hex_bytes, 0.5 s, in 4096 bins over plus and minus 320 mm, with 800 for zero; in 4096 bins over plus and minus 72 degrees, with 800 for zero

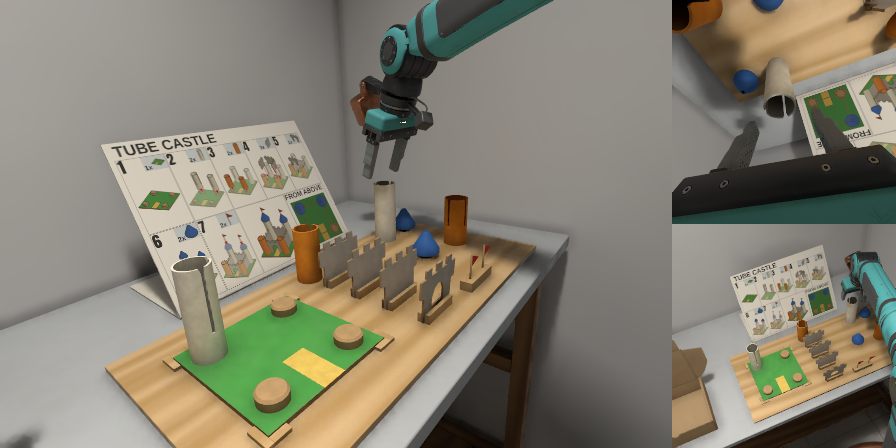R 85 148 783, -21 94 26, -76 1 -65, 70. Camera 313, -2 32 95, 100 7 0

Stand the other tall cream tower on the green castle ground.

8137E98017AE9B26035E2
